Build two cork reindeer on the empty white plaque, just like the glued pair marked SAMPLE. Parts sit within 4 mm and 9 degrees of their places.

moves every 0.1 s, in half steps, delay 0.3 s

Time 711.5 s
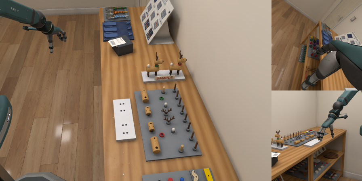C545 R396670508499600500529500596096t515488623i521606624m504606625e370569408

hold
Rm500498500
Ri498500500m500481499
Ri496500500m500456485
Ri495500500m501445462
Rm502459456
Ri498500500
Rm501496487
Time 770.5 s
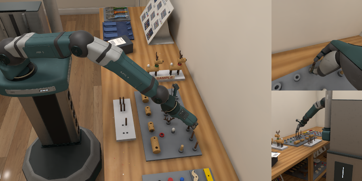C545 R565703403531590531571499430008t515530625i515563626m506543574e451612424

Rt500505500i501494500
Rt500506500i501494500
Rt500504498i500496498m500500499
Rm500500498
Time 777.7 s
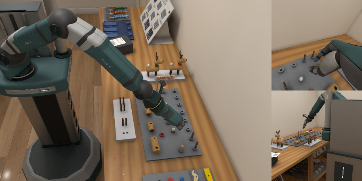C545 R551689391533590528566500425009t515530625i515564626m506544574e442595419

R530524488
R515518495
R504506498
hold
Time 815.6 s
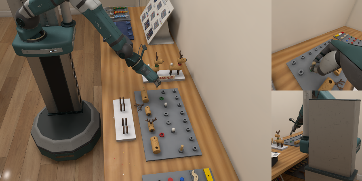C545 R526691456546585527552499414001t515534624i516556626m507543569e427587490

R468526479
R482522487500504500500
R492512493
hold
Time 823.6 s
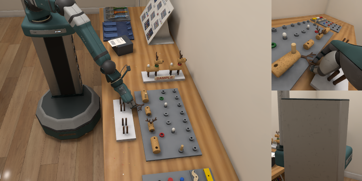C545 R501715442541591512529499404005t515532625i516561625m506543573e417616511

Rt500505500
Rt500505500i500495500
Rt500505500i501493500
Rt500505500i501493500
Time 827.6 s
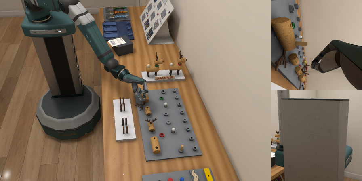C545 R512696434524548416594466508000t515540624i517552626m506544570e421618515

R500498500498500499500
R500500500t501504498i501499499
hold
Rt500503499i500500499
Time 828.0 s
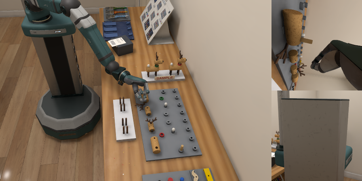C545 R512696433524541412595470512000t514540624i517551625m506544570e422620515

Rt500503499i500501500m500500501
hold
hold
Rm500500501
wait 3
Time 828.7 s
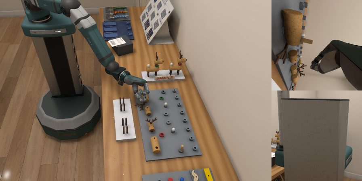C545 R512696433525540412594469512000t514538624i518550625m506544571e422620515

Rt500503499
hold
hold
hold
hold
hold
Ri500502500
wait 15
Ri500502500
hold
hold
hold
hold
hold
hold
hold
hold
hold
hold
hold
hold
hold
hold
Rt500503498i500503500
hold
Ri500502500
Rm500500499
Rt502501499i500505501
Rt521514495i498532503m499498512
Rt540526485i500562496m498522546
Rt543539472i507583476m497573551
Rt526544461i509565471m499605519
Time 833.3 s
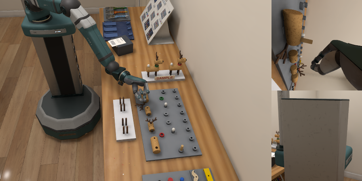C545 R512696433525540412594469512000t520541623i518556627m506543573e422620515

Rt503541462i509540471
Rt497526474i504514487
Rt493513488i501501499m500511491
Rt497499503i494478519m499487509
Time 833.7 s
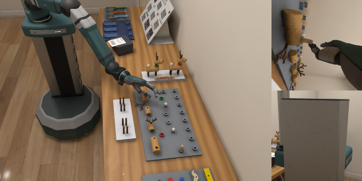C545 R512696433525540412594469512033t561595580i526642600m504643611e422620515

Rt496483512i491446530m499439517
Rt488467514i491422523m501404489
Rt476457505i496432509m503417455
Rt471461496m503458451
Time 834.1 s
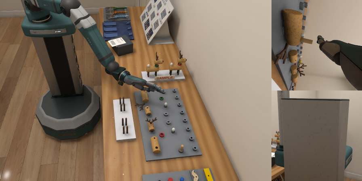C545 R512696433525540412594469512012t555597580i521621617m503626621e422620515

Rt479474496
Rt490487496i500496499
Rt495495498i500497499m500500498
R499498502507500500500t497498498i500497499
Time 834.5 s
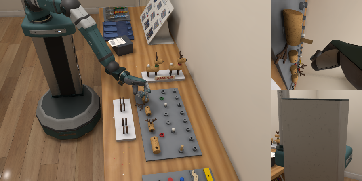C545 R512696433525540412594469512000t525548583i517555627m506543575e422620515

R497498505522504501500t497498499i500496499
R496498507534506501500t499499499
R495500509538508501500t499499499i500499500
R495502509538508501500i500499500
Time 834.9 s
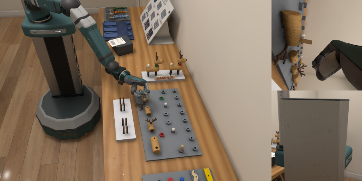C545 R512696434523549416595469508000t521545581i517549625m506544574e421618515

R496502507538510501500
R496502507536512502500
R498504508537512503500
R498508508537514503500
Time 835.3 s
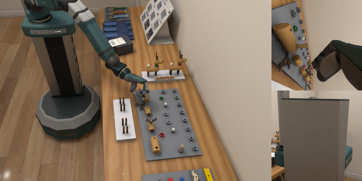C545 R511698436517571432595469493000t521544580i517548624m506544574e420613516

R496508507536516502500
R496512507535516504500
R496516507535516504500
R496524507530516504500
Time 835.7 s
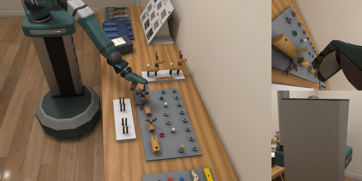C545 R510700439510587451594476475000t521544580i517548624m506544574e420612516

R497532505526514503500
R498528503517510503500
R499516502509506501500
hold
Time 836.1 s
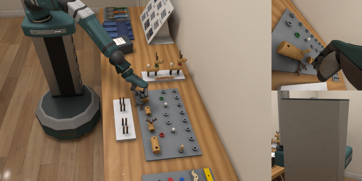C545 R509706441502595470591485461000t521544580i517548624m506544574e420616515

R500500500500500500500
hold
hold
R503518499
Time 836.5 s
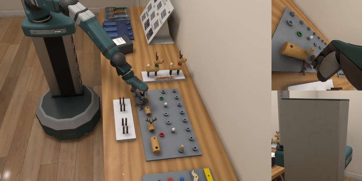C545 R509707441502596472590486459000t521544580i517548624m506544574e421618514

R503534499
R503538499499498502500
R500528500
R499516502
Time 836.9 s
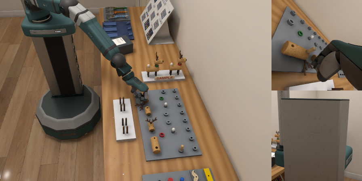C545 R509712441502596472590486459000t521544580i517548624m506544574e421622514

hold
hold
R497506489501502498500
R493506480501504498500
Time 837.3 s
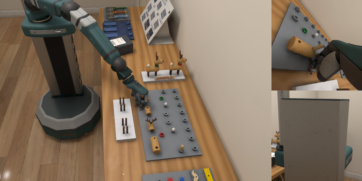C545 R509714441502596471591486460000t521544580i517547624m506544574e422625514

R491506472501506498500i500501500
R490506466
R492506465500504500500i500501500
R495506465
R497506468500502500500i499503501
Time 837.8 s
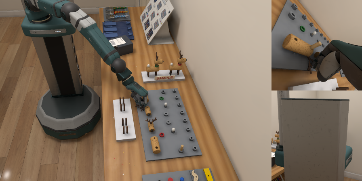C545 R509714437502596472589485457000t521544580i518545623m506544574e421628512

R498506471500502500500
R498506480i499504502
Ri499505502
hold
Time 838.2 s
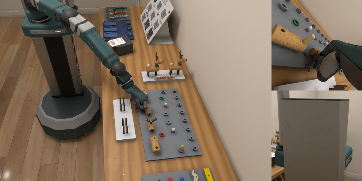C545 R508714430501596471588486455000t521544580i518543622m506544574e420636510

hold
R498494496i499506502
R496482495
R489466491500502500500i500502501
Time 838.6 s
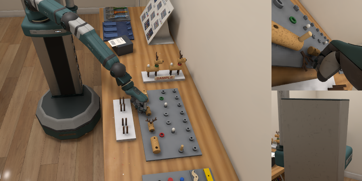C545 R508714429501596471588485455000t521544580i518543622m506544574e420637510

R481458489500504500500i500498500
R470460480500504500500
R464468474500506500500i500499500
R466474475500506500500i500501500
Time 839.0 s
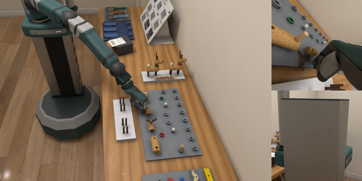C545 R506709427501596471588485454000t521544580i517548624m506544574e419630510

R472480481502504501500
R484490488
Ri500502501
R498500499500500500500i500502501
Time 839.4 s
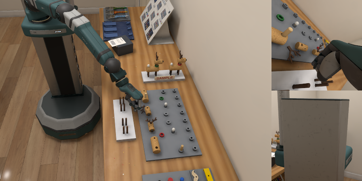C545 R500703423500596471586485451000t521544580i517546624m506544574e416623508

hold
hold
R503500506508510491500
R509498512514520483500
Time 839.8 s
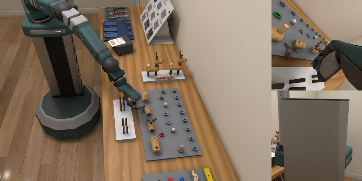C545 R499703422499596471586486450000t521544580i518547624m506544574e416623508

R513496517516522480500
R513496517516522480500
R513498517518522478500
R512500519518522478500
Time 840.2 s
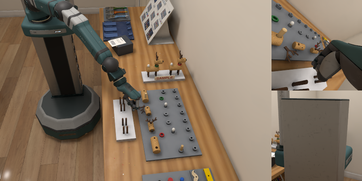C545 R501702425506598479578482440000t521544580i518548624m506544574e416621508

R512500519516522480500
R511500518518522481500
R512500516519522479500
R512502516519522479500
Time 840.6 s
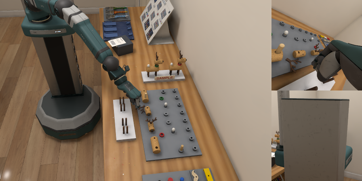C545 R504702429519598489564480426000t521544580i518548624m506544574e416619509

R512504519518522478500
R512506519519522479500
R512504519518520481500
R511506518518520481500
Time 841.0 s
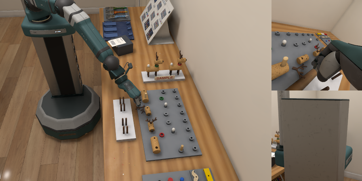C545 R507702432531595498550482415000t521544580i518548624m506544574e417617511

R512506519519520479500
R512508519519522479500
R511510518519520479500
R511514518519520479500
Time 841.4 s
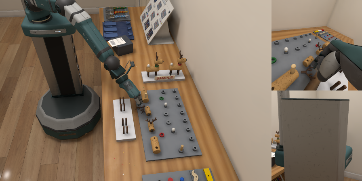C545 R510704437547588505531489406000t521544580i518548624m506544574e418617512

R512520519519520479500
R512526519518518481500
R508530514515514486500
R504528509509508492500
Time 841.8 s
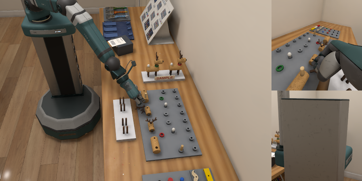C545 R513706441561579509516499401000t521544580i518548624m506544574e419618513

R502516504503504495500
hold
hold
hold
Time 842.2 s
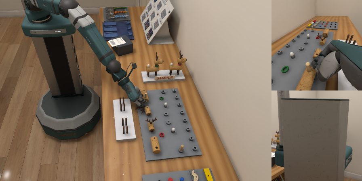C545 R515711443567573510509506401000t521544580i518548624m506544574e420621513

R498508499
R498516496
R497518494
R496516491
R494508487500502500500
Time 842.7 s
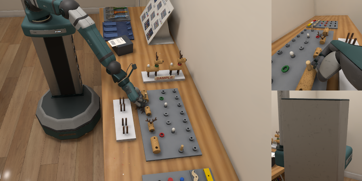C545 R515712443568573510509506401000t521544580i518548624m506544574e421623513

R494502483
R492500482500502500500
R491500483502502501500
R493500489i499501500
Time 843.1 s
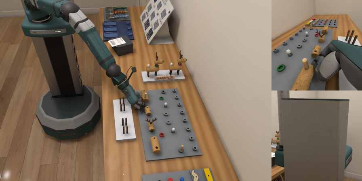C545 R514715440568573509508505400000t521544580i518547624m506544574e420626512

hold
hold
hold
R502486501i500502501
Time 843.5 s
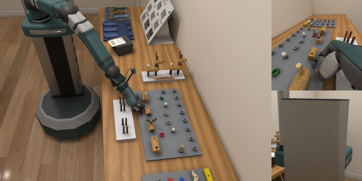C545 R513715438568573509506506400000t521544580i518546624m506544574e419627511

R503470502497498501500
R500458496493494505500
R499456486487488511500
R497468477483484518500
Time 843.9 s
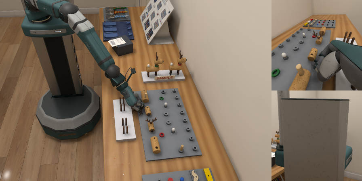C545 R513711438567574508508505400000t521544580i518547624m506544574e419624511

R498480476480480518500
R497490473479480520500
R497494473479480520500
R497500473479480520500
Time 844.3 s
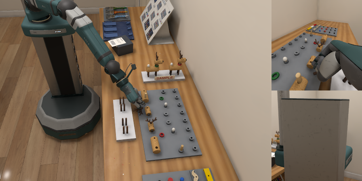C545 R512706434558581506518495402000t521544580i518548625m506544574e418622511

R497506473479480520500
R495514472479480520500
R496518475480482518500
R497524482485486514500
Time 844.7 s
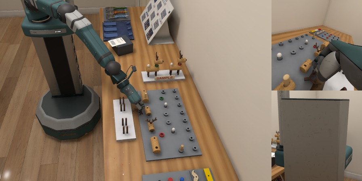C545 R511706427543590500536483408000t521544580i518548625m506544574e418628509

R498526487491490508500
R500518493494496503500
R499506497497498501500
hold
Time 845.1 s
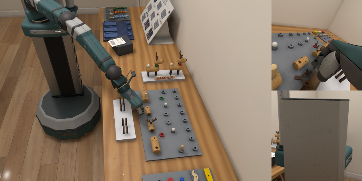C545 R510711424535594495546478414000t521544580i518548625m506544574e417638508

hold
R501506503
R500512504
R497516505
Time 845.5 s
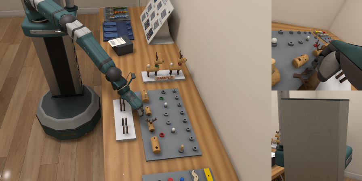C545 R510712423534594494547478414000t521544580i518548625m506544574e417639508

R494514503
R489508503502502501500
R485502503
R482500503500502500500
